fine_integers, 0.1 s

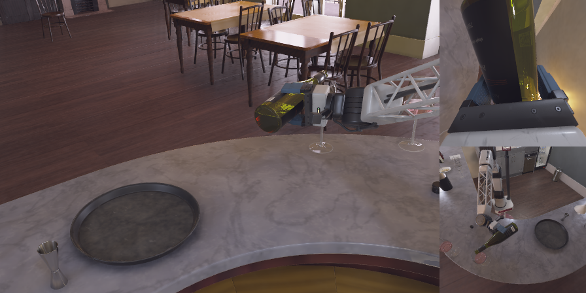R 894 -154 1282, 82 58 -3, -4 10 99, 79. Camera 76 517 1709, 78 -43 -46, -51 -86 -6
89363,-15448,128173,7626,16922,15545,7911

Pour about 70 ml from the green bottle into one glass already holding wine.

89298,-15375,129055,7826,16748,15835,6907
